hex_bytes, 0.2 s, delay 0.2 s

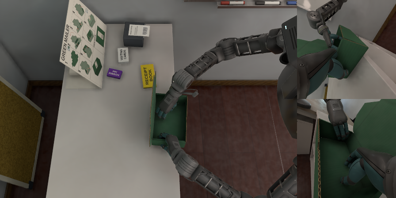R 92 1349 586, 0 100 0, -70 0 -71, 41, tips 14 18 125, 21 75 126, 4 74 126, -12 75 121. L 66 1342 416, -55 82 14, -6 13 -99, 3, tips 12 -48 121, 20 -65 123, 4 -67 124, -13 -69 122. Base. Camera 2147, 0 90 44, 100 0 0

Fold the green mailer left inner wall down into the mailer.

80080080080080080091A80080080080A7F380A800800800800800800800800800800800800FFF800800800800800800800800800800800800800800800
